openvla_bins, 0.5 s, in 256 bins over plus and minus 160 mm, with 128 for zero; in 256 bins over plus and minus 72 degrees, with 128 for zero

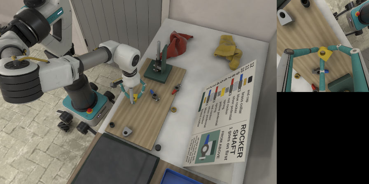R -22 32 1036, 6 56 83, 1 -83 56, 34, tips 0 -21 197, 23 10 199, -22 10 199. Camera 937, -5 -56 -83

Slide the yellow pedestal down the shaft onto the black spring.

152 60 97 132 165 183 28 128 128 128 128 128 128 129 129 127
